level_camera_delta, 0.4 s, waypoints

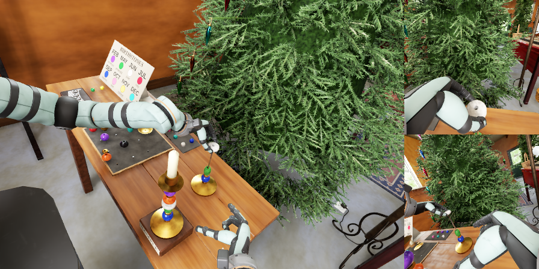R 106 478 281, -59 37 72, 77 0 64, 61, tips 13 -11 103, 13 89 104, 5 36 63. L 103 464 508, 61 76 -23, -35 0 -94, 19, tips 12 -17 104, 12 -60 105, 6 -36 57. Base. Camera 662, 10 64 76, 99 -15 0

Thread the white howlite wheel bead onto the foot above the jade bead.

R500500500500500500499t500500500i501500500m500500500 L499504500500500500485t500494499i501505499m500500500 B500500500
